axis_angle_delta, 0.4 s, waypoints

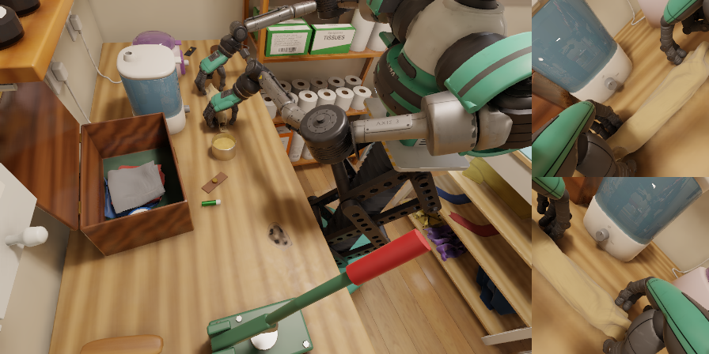R 546 -365 17, 2 0 -100, 92 40 2, 52, tips 15 14 124, 24 80 125, 6 81 125, -10 40 66, -21 39 60. L 501 -183 17, 3 0 -100, -100 3 -3, 46, tips 15 -18 124, 21 -78 125, 4 -80 125, -13 -79 122, -28 -81 109. Base. Camera 456 536 614, -11 -62 -78, -99 6 10

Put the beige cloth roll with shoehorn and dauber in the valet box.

right gripper: 4.6; thumb: 0.0 0.3 0.0; index: 0.0 -0.4 0.0; middle: 0.0 -0.4 0.0; ring: 0.0 0.0 0.0; little: 0.0 0.0 0.0
left position: 0.0 0.0 0.0; gripper: 4.4; thumb: 0.0 0.0 0.0; index: 0.0 0.2 0.0; middle: 0.0 0.4 0.0; ring: 0.0 0.3 0.0; little: 0.0 0.3 0.0
base: 0.0 0.0 0.0
